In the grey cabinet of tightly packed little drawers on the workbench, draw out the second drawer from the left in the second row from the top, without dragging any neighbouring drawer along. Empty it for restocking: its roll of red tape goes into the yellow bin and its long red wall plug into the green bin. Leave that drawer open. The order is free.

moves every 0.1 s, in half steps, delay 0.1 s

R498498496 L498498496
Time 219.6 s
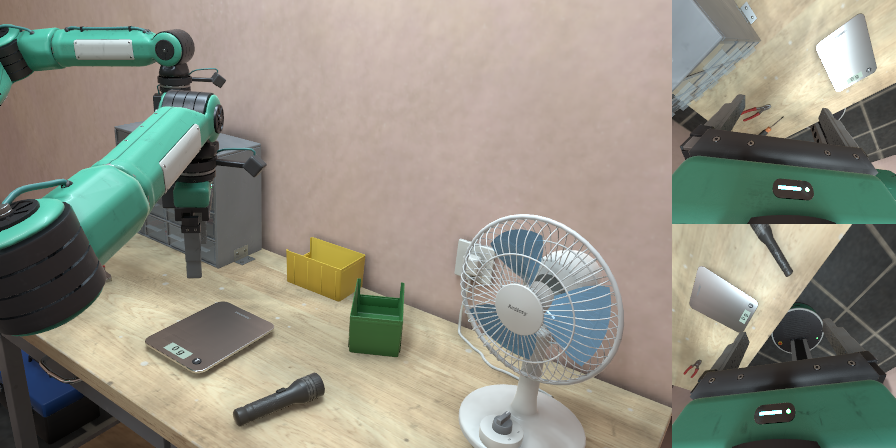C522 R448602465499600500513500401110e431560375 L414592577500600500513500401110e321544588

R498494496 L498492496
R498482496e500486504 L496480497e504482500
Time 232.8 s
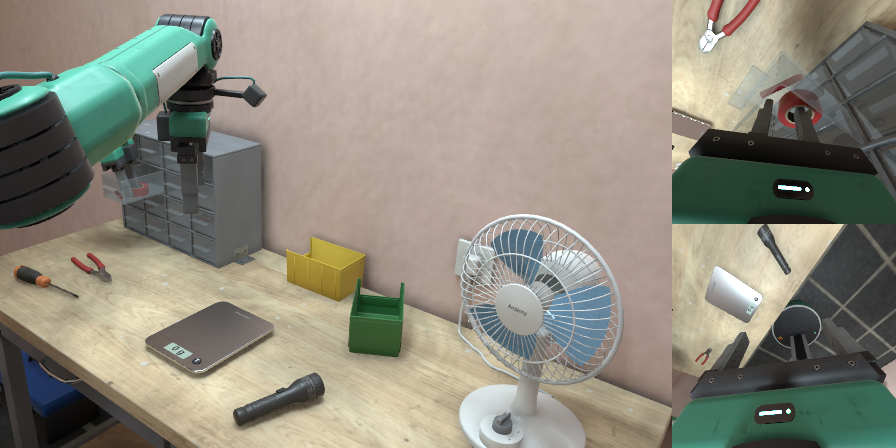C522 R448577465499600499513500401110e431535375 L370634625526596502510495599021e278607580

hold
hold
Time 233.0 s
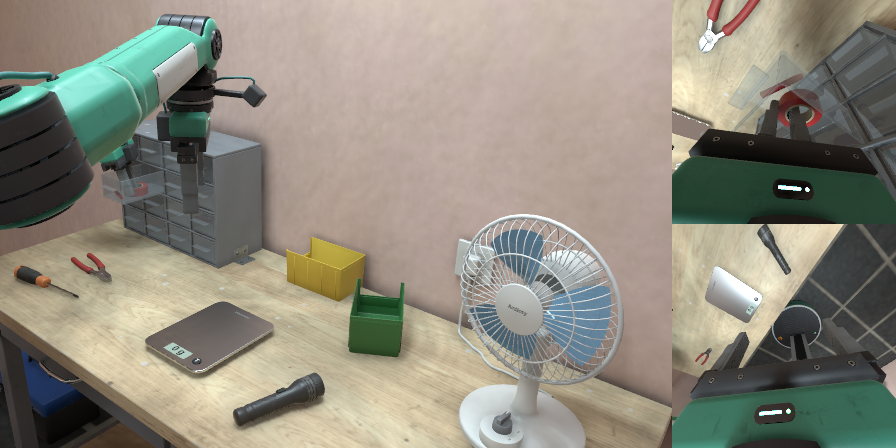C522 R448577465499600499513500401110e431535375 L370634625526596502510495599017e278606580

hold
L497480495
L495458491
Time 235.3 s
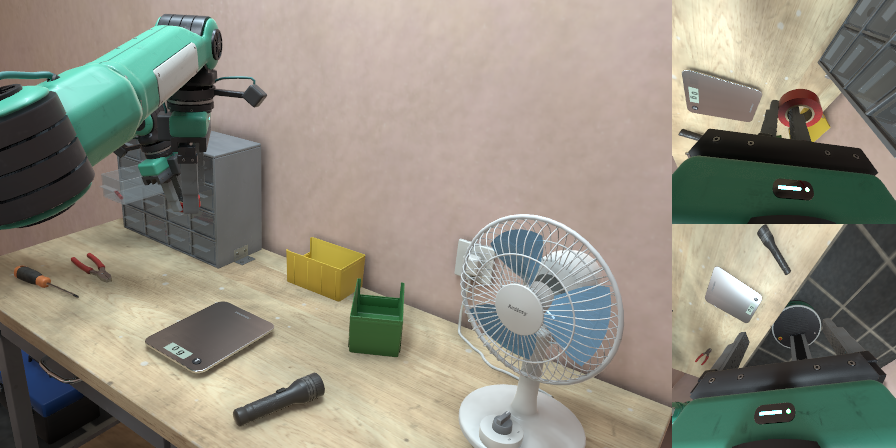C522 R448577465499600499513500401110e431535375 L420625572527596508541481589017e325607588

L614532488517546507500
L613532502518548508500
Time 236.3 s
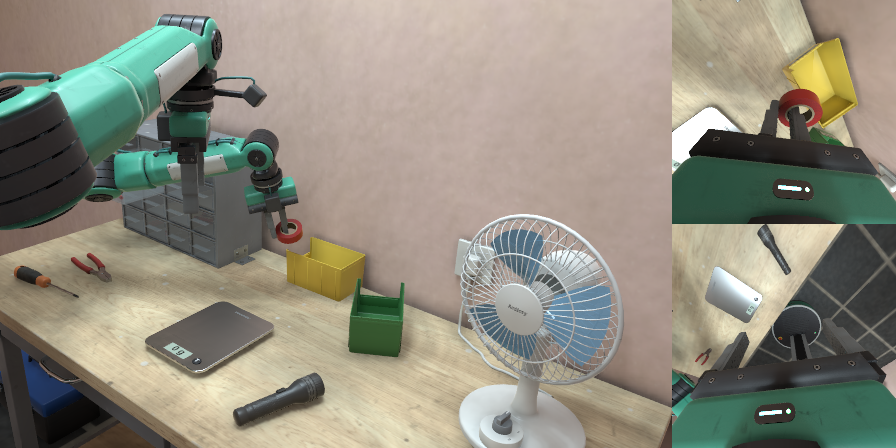C522 R448577465499600499513500401110e431535375 L472640580518597519598481508017e373603572

L551508536517554511500
L544504535517556511500
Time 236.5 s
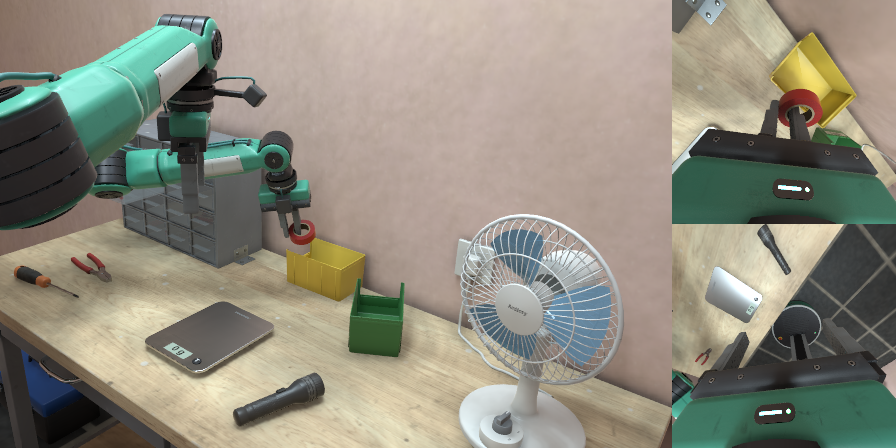C522 R448577465499600499513500401110e431535375 L479641584517596521598486487017e379600569

L539502533517554511500
L534502529516548509500e539470476
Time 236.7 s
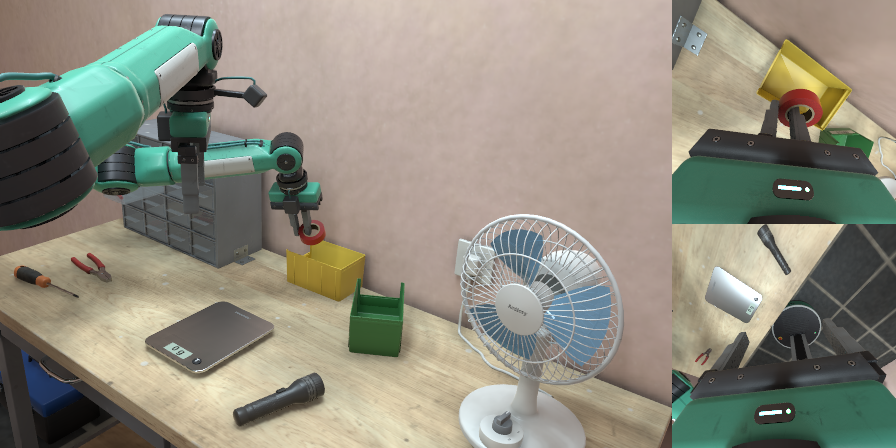C522 R448577465499600499513500401110e431535375 L484642588517596523594491466017e383597567

L527502524513538507500
L518500515507528505500
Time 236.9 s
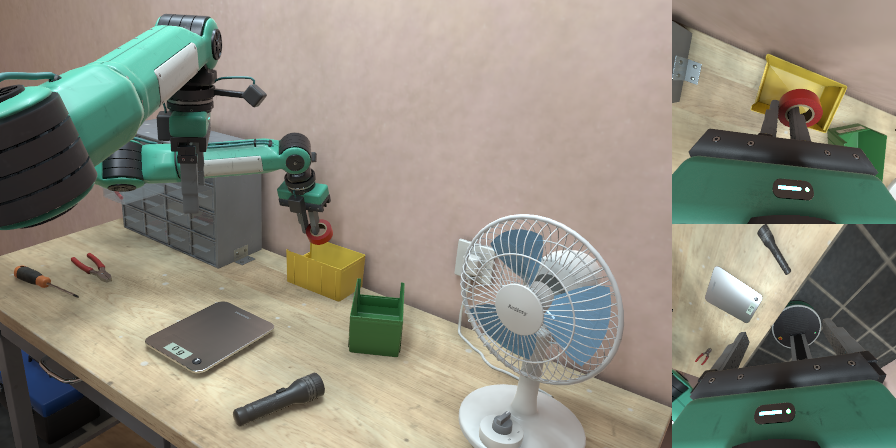C522 R448577465499600499513500401110e431534375 L488642591518595526587497451017e386594565

L508500510504516503500
L502498504503508501500
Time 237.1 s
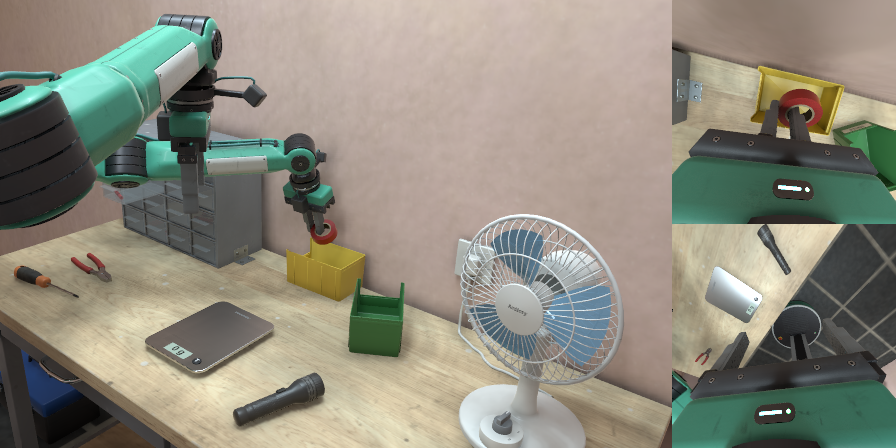C522 R448577465499600499513500401110e431535375 L490642593519595526582499443017e387593564

hold
hold
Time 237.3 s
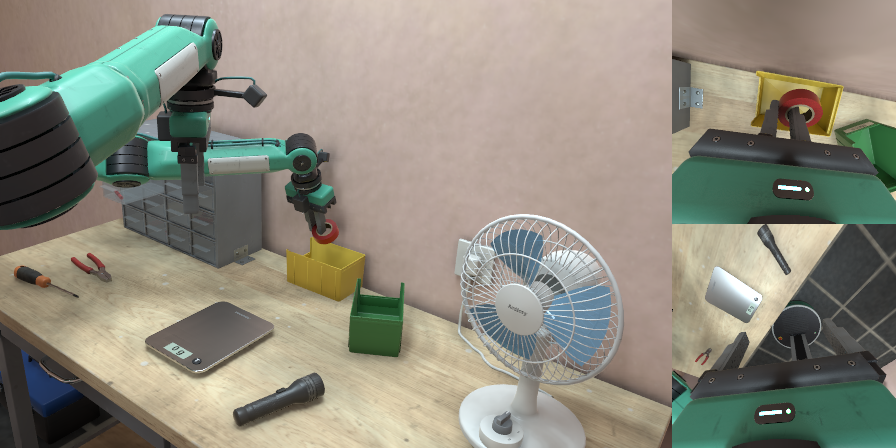C522 R448577465499600499513500401110e431535375 L490643594519594527581500441017e387593564

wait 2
L495498496
hold
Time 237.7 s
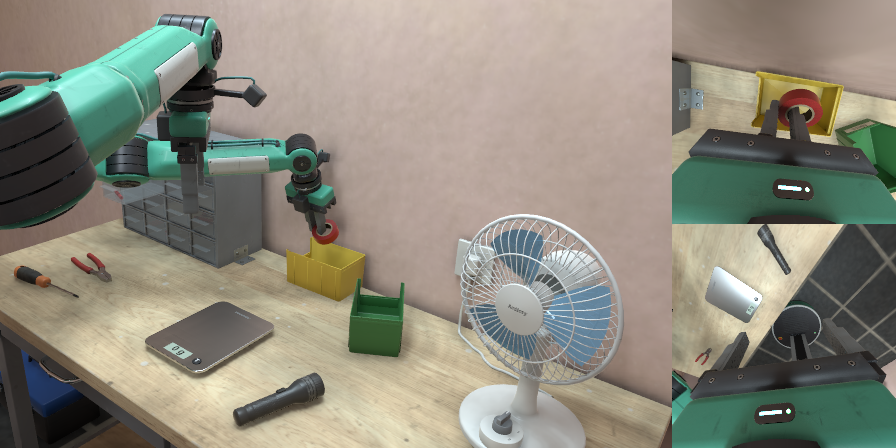C522 R448577465499600499513500401110e431535375 L490643593519594527581500441017e387594564

hold
hold
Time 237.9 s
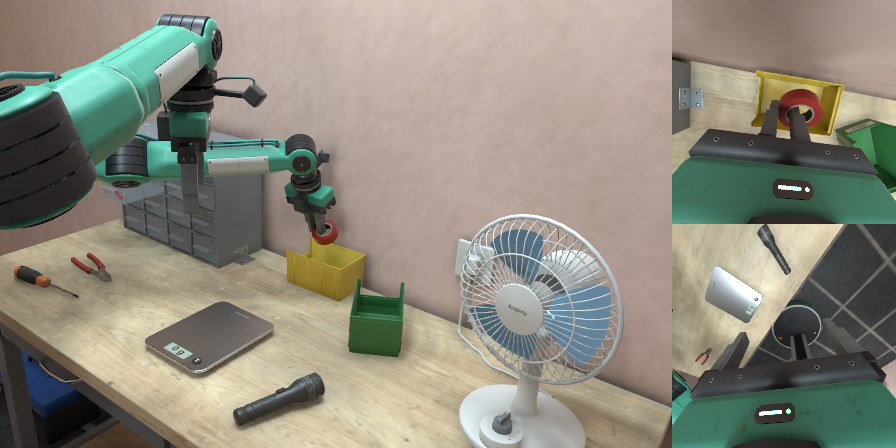C522 R448577465499600499513500401110e431535375 L490643593519594527581500441017e387594564

L495510496
L494526497
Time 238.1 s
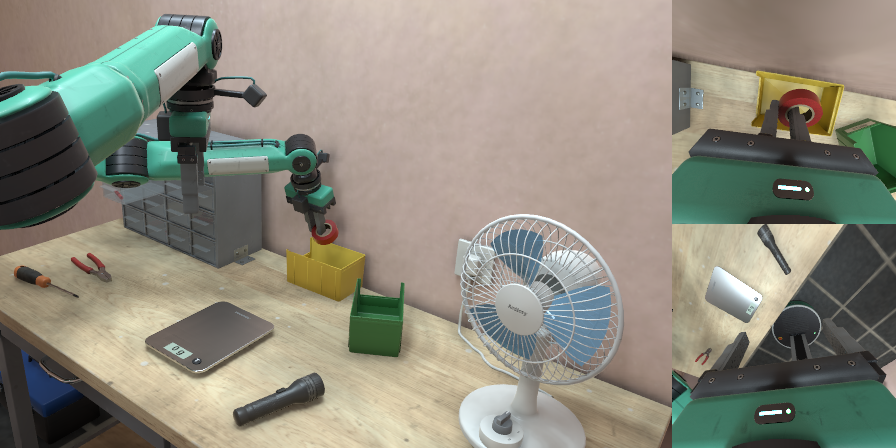C522 R448577465499600499513500401110e431535375 L490644593519594527581500441017e387594564

L492546498
L492558498
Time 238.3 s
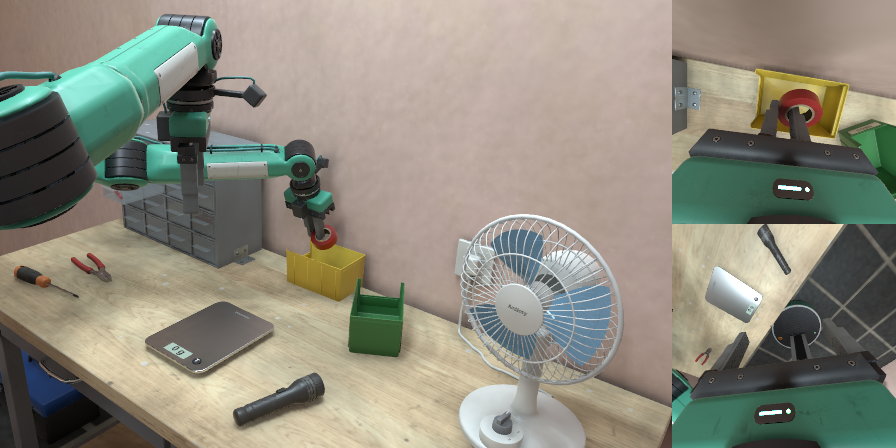C522 R448577465499600499513500401110e431535375 L489649593519594527581500441017e387596564

L494568497
L496568497
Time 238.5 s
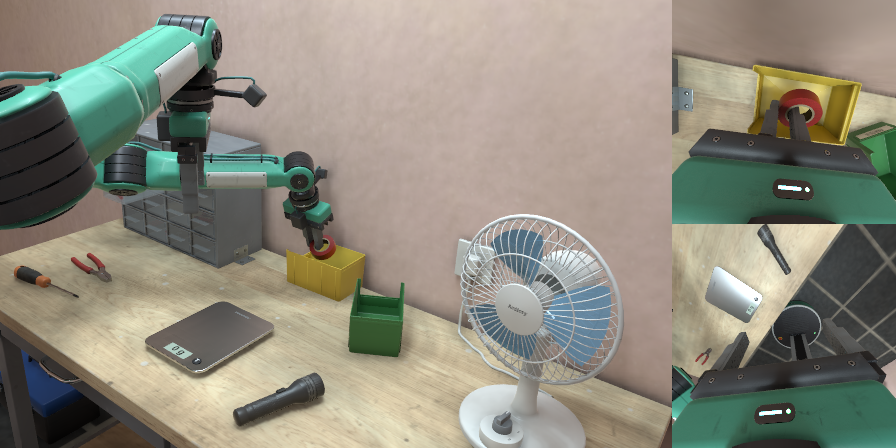C522 R448577465499600499513500401110e431535375 L489657593519594527581500441017e386599562

L496556497
L496540497
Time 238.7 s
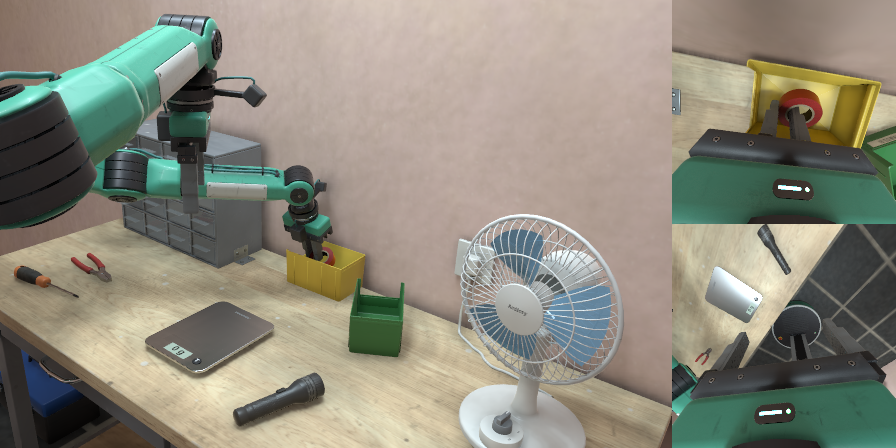C522 R448577465499600499513500401110e431535375 L489664593519594527581500441017e387601560

L496530497
L495522496500500500510
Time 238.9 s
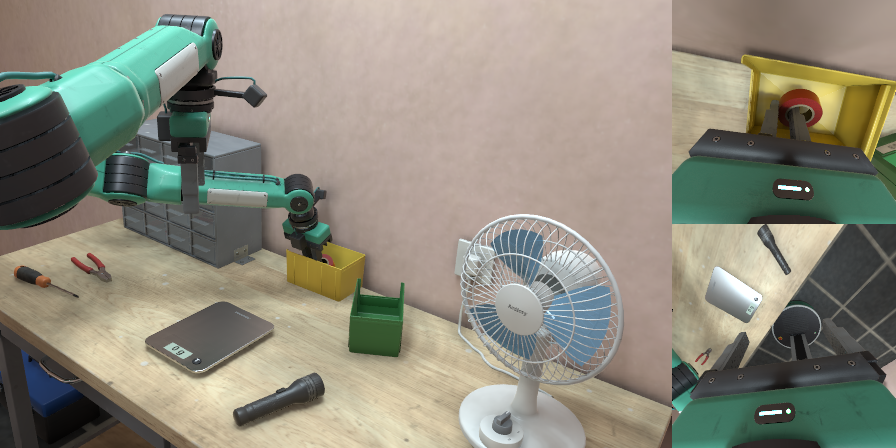C522 R448577465499600499513500401110e431535375 L489667593519594527581500441017e387602559

L497510495
L496500497
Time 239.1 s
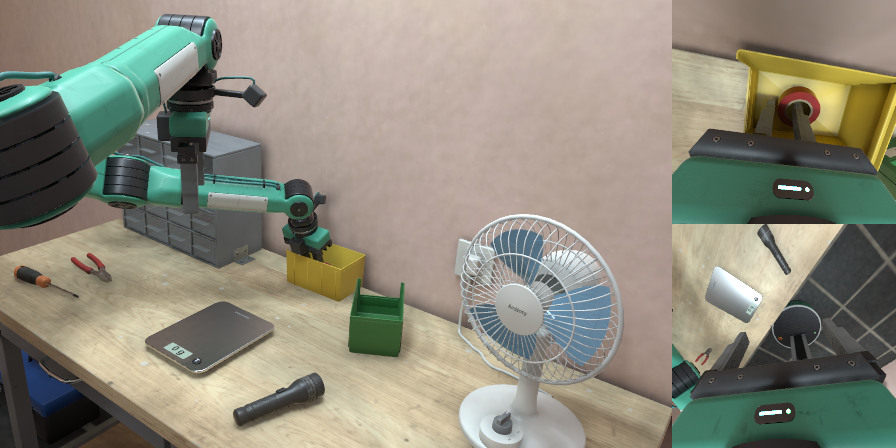C522 R448577465499600499513500401110e431535375 L489670593519595527581500441027e388603558

hold
hold
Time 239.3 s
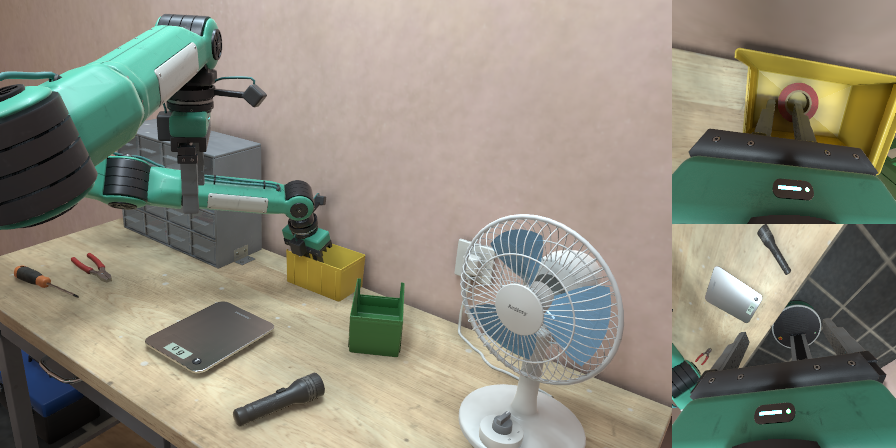C522 R448577465499600499513500401110e431535375 L489670593519595527581500441027e388603558

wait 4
L497494499
hold
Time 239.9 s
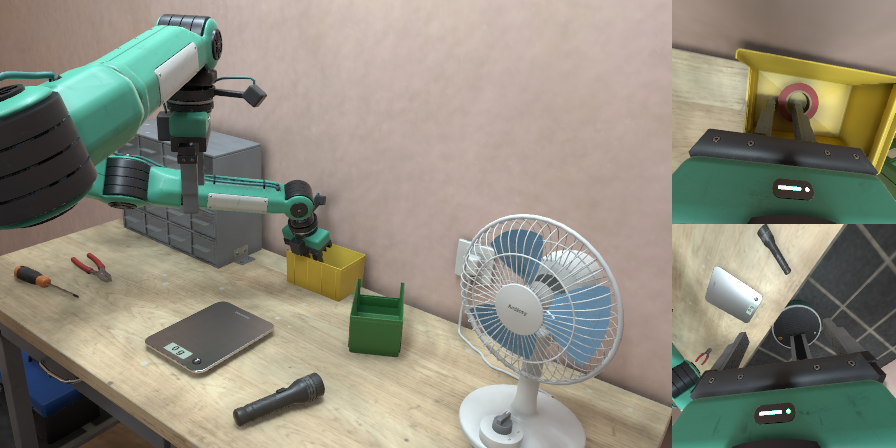C522 R448577465499600499513500401110e431535375 L489669593519595527581500441027e388603558

L498496496
hold
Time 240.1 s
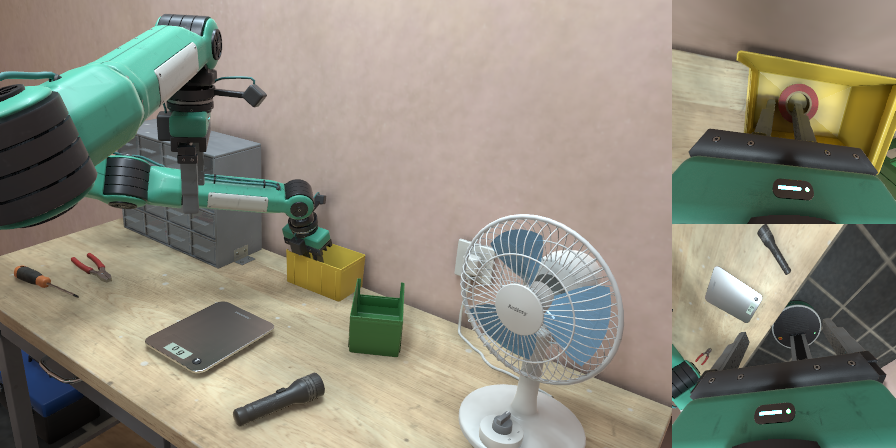C522 R448577465499600499513500401110e431535375 L489669593519595527581500441027e388603558

L496494497
L496478497
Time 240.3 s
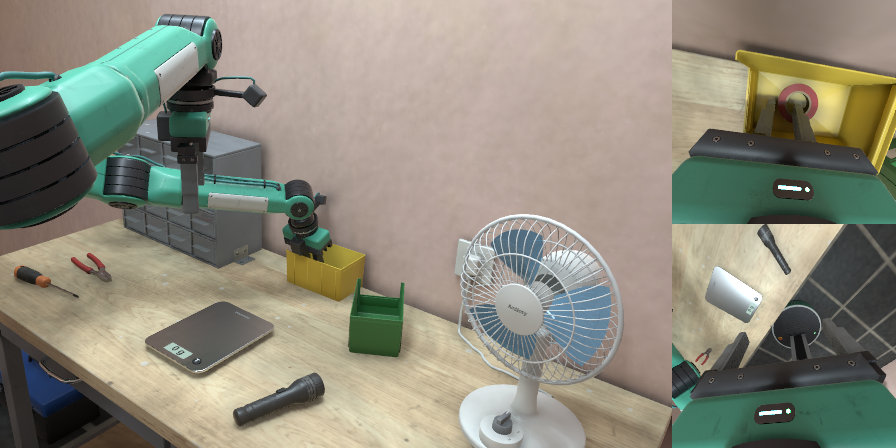C522 R448577465499600499513500401110e431535375 L489669593519595527581500441027e388603558

L496460497
L496434497
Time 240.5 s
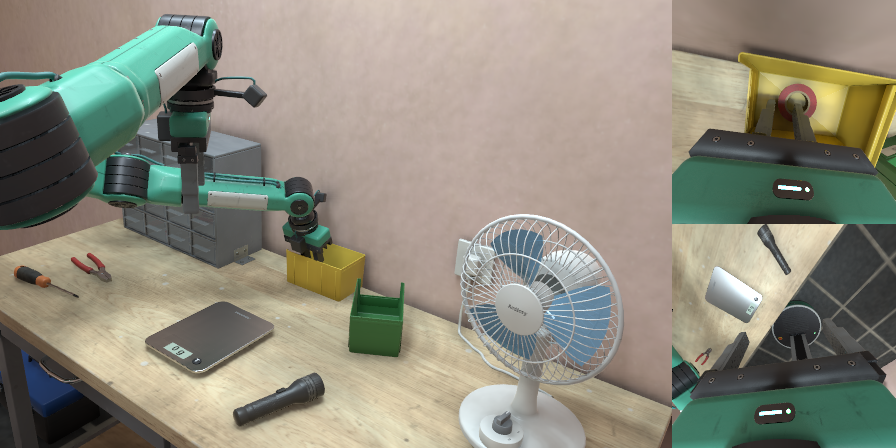C522 R448577465499600499513500401110e431535375 L489665594519594527581500441027e387602559

L495412496e498468522
L486406496498498501500e492464527
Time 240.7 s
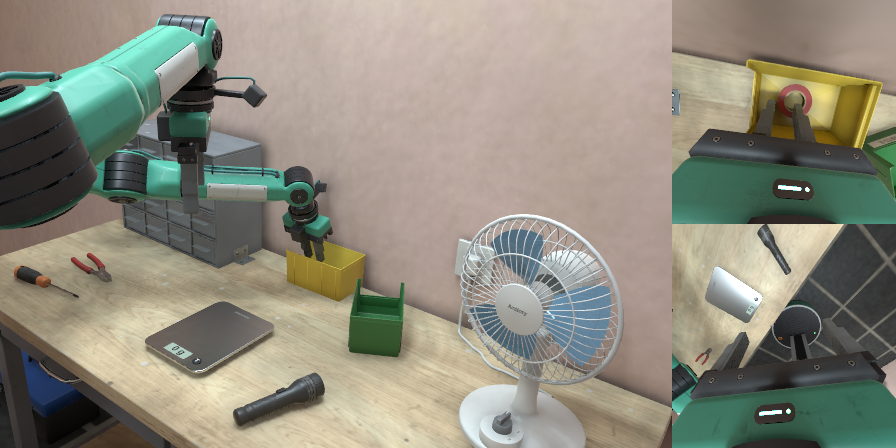C522 R448577465499600499513500401110e431535375 L489656593519594527581500441027e386599563

L474410494498494501500
L446426489498488501500
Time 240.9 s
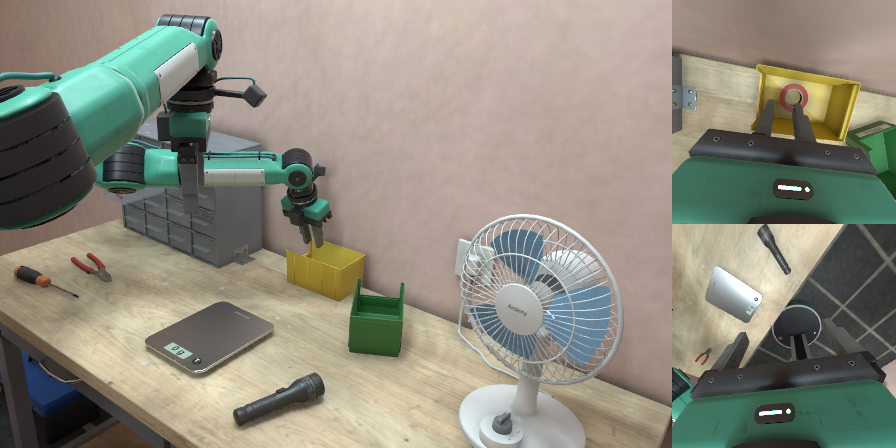C522 R448577465499600499513500401110e431535375 L486647593518595526582500443027e384596567

L419436485496482502500
L400444484495478503500
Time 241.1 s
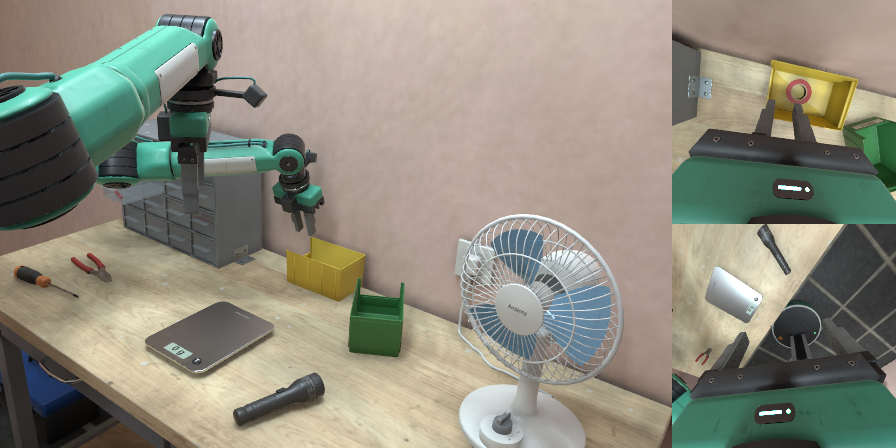C522 R448577465499600499513500401110e431535375 L478640592516595527586500448027e376597573

L392444482495476503500
L388446484495476503500e426490548
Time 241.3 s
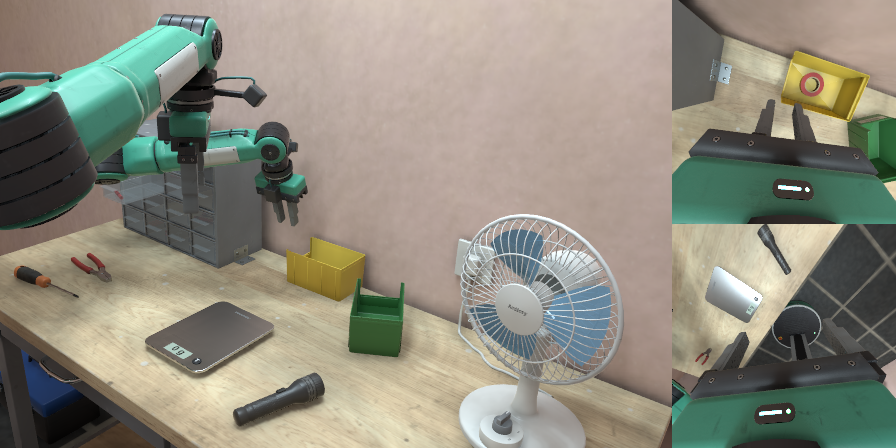C522 R447577465499600499513500401110e431535375 L467634590514595527590500456027e368597579

L386446487495474503500
L383448491493472504500
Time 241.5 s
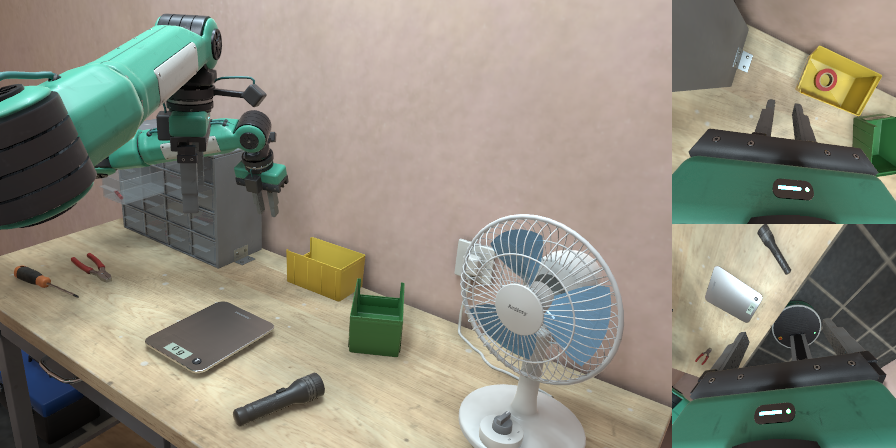C522 R448577465499600499513500401110e431535375 L455628589511596526593499464027e358595584

L381450495493472504500
L382454501493472504500
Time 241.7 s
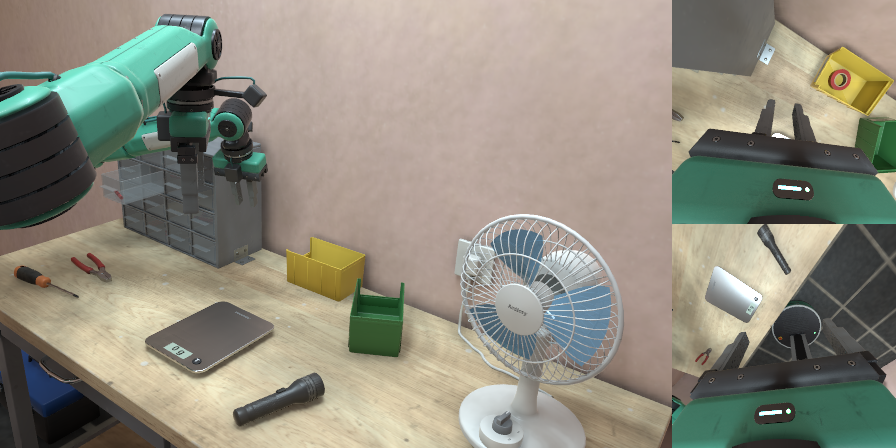C522 R448577465499600499513500401110e431535375 L442622588507597525597500474027e349593589

L380456506493470504494
L381460512493468504500e410454531
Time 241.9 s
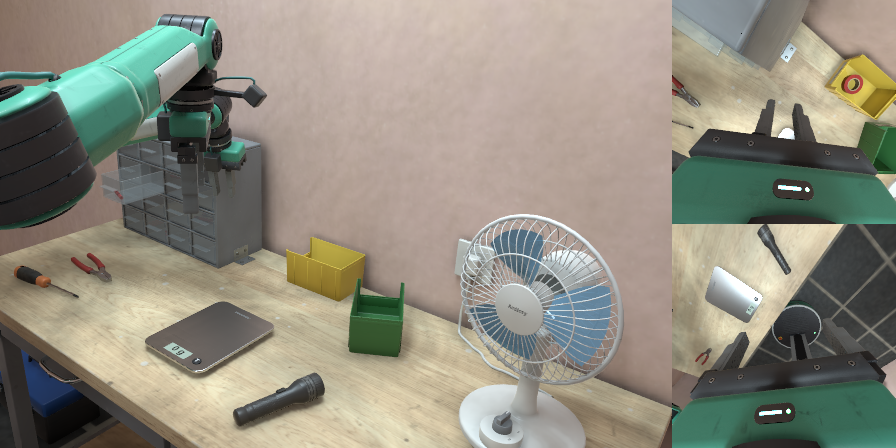C522 R447577465499600499513500401110e431535375 L429617589504597524599500485027e339589593

L379464521493466504489e402438529
L378472528493466504500e398424522
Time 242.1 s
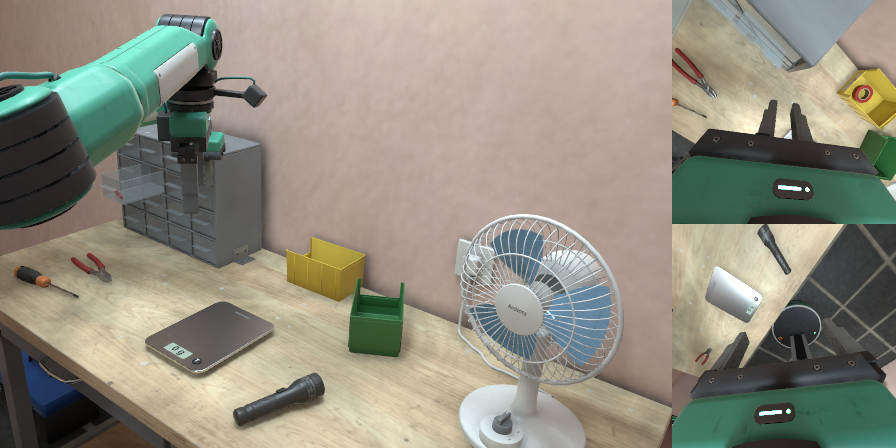C522 R448577465499600499513500401110e431535375 L417614592500598522600501497016e328582596

L378476535493466504500e387400514
L383482544493466504500
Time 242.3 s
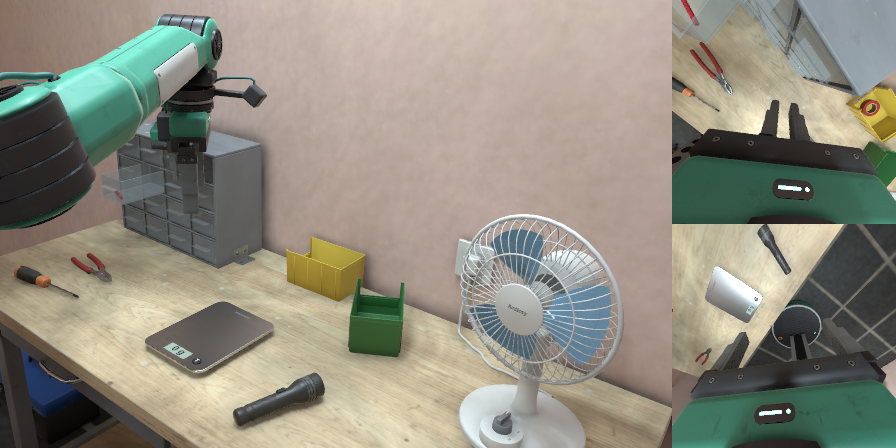C522 R448577465499600499513500401110e431535375 L404611596496598520600502510016e314570598

L386486551493464504500
L390494558493464504500e416380475
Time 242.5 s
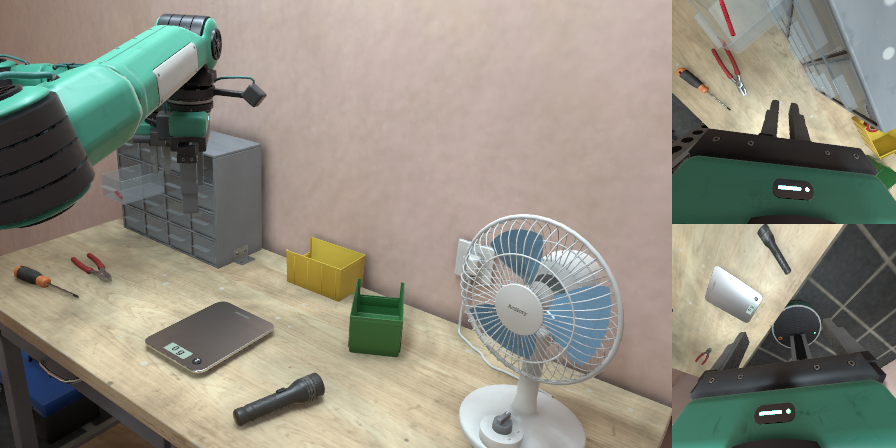C522 R447577465499600499513500401110e431535375 L391610601492598516597504523016e302554597

L396502564493466504500
L401510573493466504500
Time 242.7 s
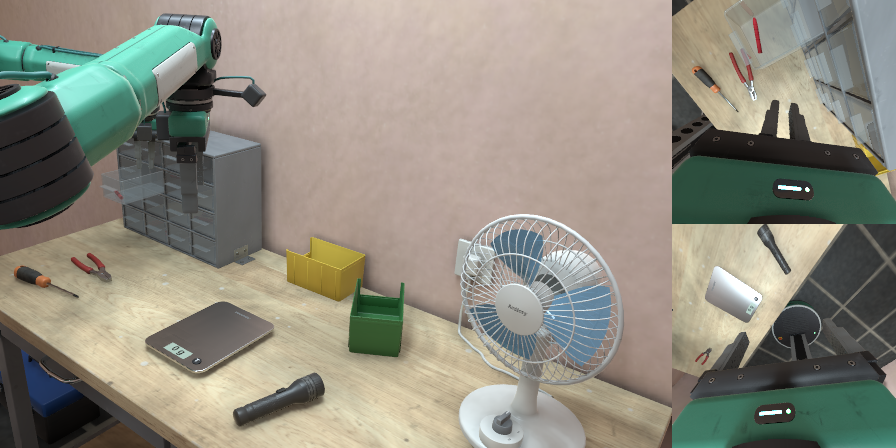C522 R448577465499600500513500401110e431535375 L380610608489599513593506535016e294543593

L411514574493468504500
L425516564495472503500
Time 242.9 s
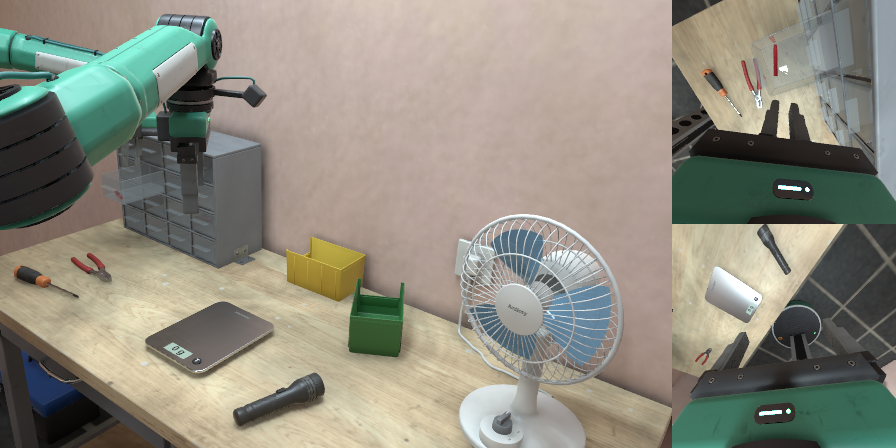C522 R447577465499600500513500401110e431535375 L371612617486599508588509546016e290537591

L441518551496478502500
L463522529498488501500
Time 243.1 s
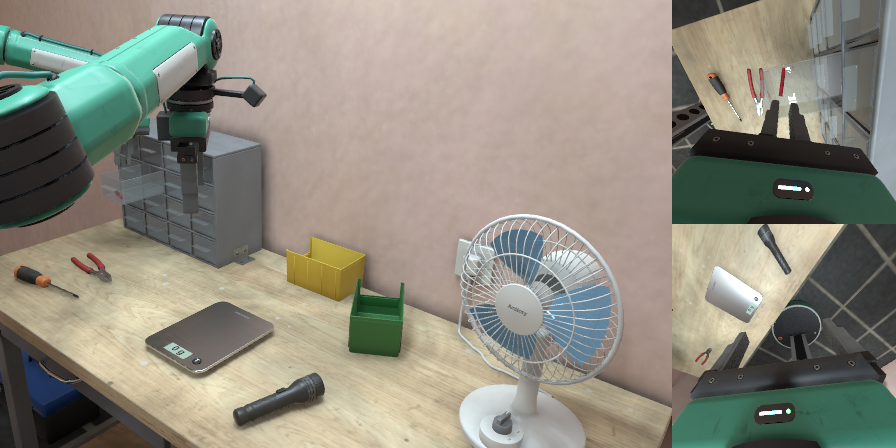C522 R447577465499600499513500401110e431535375 L364614623485599505584510554016e288535589

L483524511
L494514501501498502500
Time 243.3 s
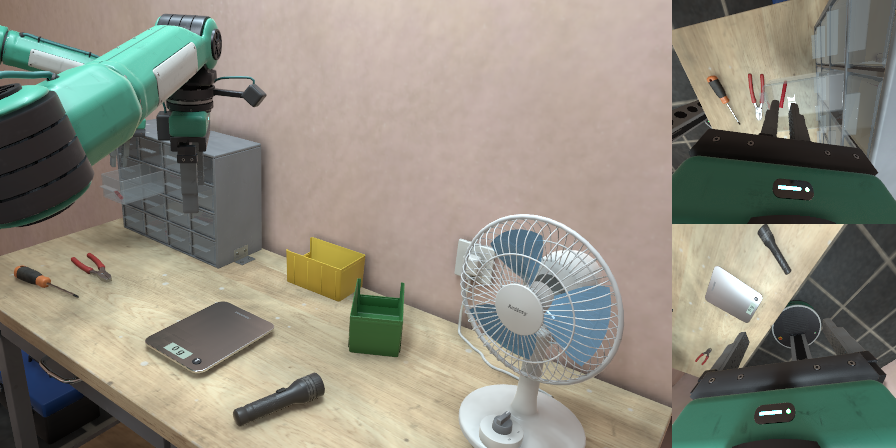C522 R447577465499600499513500401110e431535375 L362617625485599504583510555016e288535589

hold
hold
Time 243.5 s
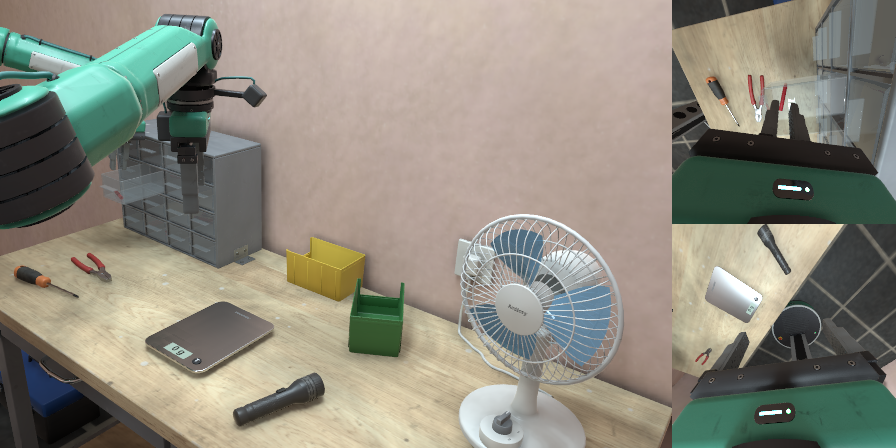C522 R448577465499600499513500401110e431535375 L362618625484599504582511556016e288535589

hold
L498512496502502499500
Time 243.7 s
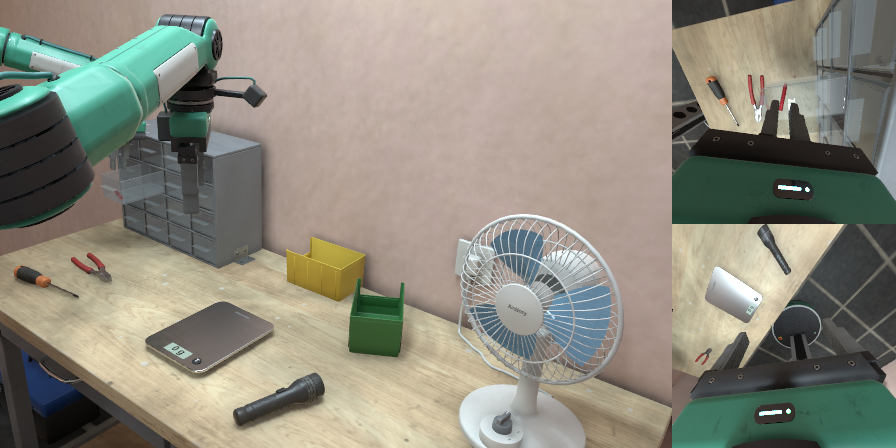C522 R448577465499600499513500401110e431535375 L362618625484599505582511556016e288535589

L498526496
L496538497502500499500
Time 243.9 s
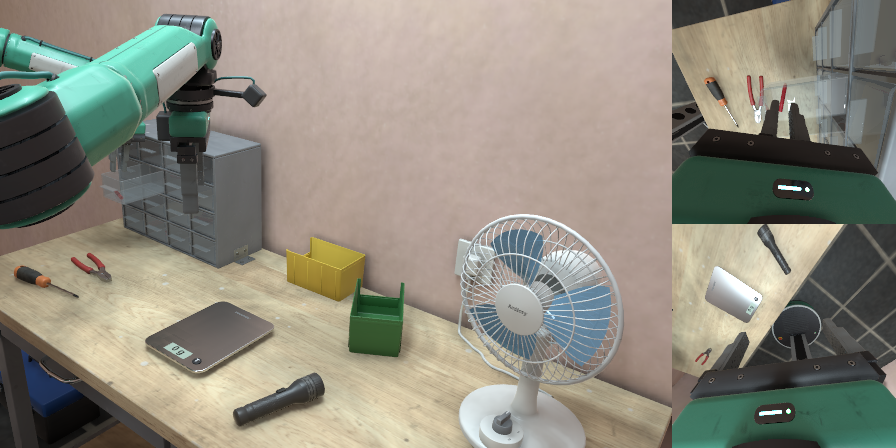C522 R447577465499600499513500401110e431535375 L362621625484599505583510555016e288536590

L493544499
L491546500
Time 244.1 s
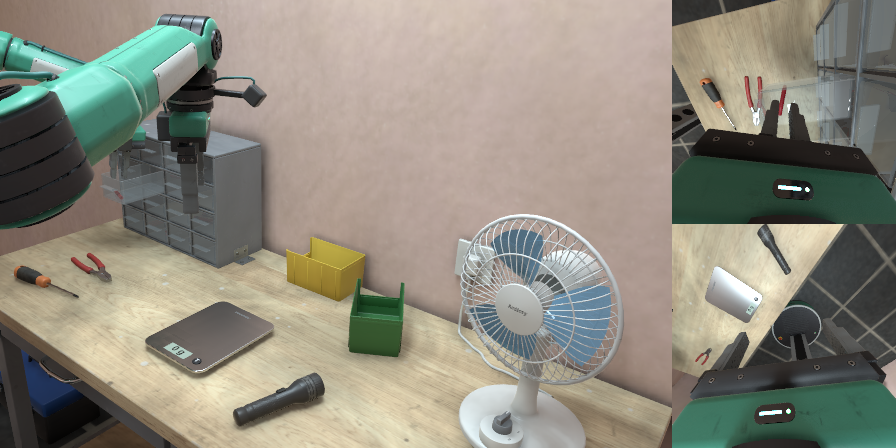C522 R448577465499600499513500401110e431535375 L362626625485599506583510556016e289537590

L489542501
L491534500
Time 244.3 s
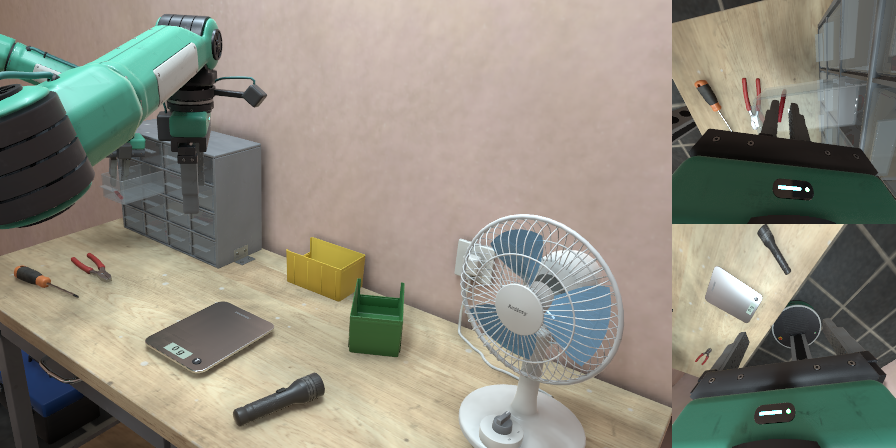C522 R448577465499600499513500401110e431535375 L361631626485599506583510556016e290538591

L494522497
L495510496
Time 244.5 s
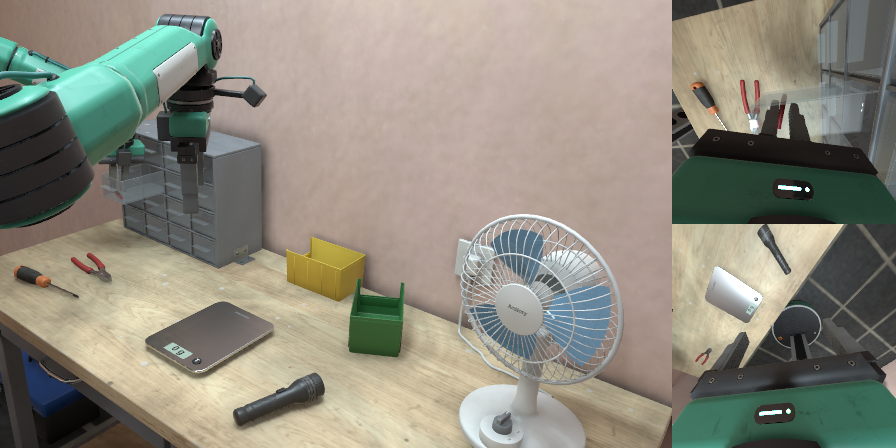C522 R448577465499600499513500401110e431535375 L360634626485599506583510556016e291539591

hold
hold
